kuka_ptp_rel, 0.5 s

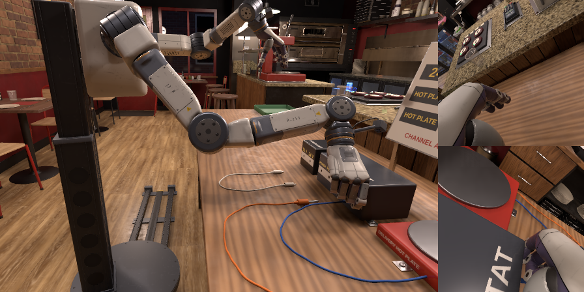R joints 31 32 5 67 -13 -103 89, 511 -605 30, 2 -1 -100, -40 -92 0, 0, tips 15 37 105, 18 58 108, 6 45 63, -10 43 56, -22 41 51. L joints 88 4 -66 78 47 -98 63, 620 -63 331, 0 0 -100, -100 0 0, 96, tips 15 12 123, 21 -106 124, 4 -106 125, -13 -107 122, -28 -104 102. Torso joints 728. Base. Camera 29 -988 347, 35 88 -32, 93 -36 2

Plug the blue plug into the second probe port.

R: PTP_REL {A1 -4.15, A2 1.00, A3 2.07, A4 9.28, A5 0.94, A6 -5.22, A7 -1.93}
R: GRIP(14.9)
R: SET_thumb({thumb_x 1.6, thumb_y -10.0, thumb_z 2.6})
R: SET_index({index_x -1.6, index_y 12.5, index_z 0.4})
R: SET_middle({middle_x 0.0, middle_y -1.6, middle_z 8.1})
R: SET_ring({ring_x 0.2, ring_y -2.6, ring_z 6.7})
R: SET_little({little_x -0.8, little_y -1.4, little_z 4.6})
L: PTP_REL {A1 0.04, A2 0.09, A3 0.05, A4 0.48, A5 0.01, A6 -0.28, A7 0.25}
SET_base({forward 0.0, left -0.2, turn_left 0.05})
